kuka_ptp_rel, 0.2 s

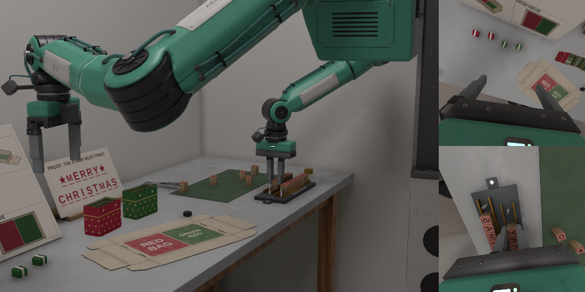R joints -2 64 -42 107 47 -62 -43, 347 -419 41, 0 0 -100, 99 -17 0, 20. L joints 41 42 -46 94 56 -98 36, 593 303 234, 0 0 -100, 0 -100 0, 110. Torso joints 828. Base. Camera -117 1284 486, 35 -92 -19, -94 -35 -1

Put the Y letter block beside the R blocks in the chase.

R: PTP_REL {A1 0.08, A2 -0.12, A3 -0.04, A4 -0.12, A5 0.04, A6 -0.05, A7 -0.09}
R: GRIP(34.6)
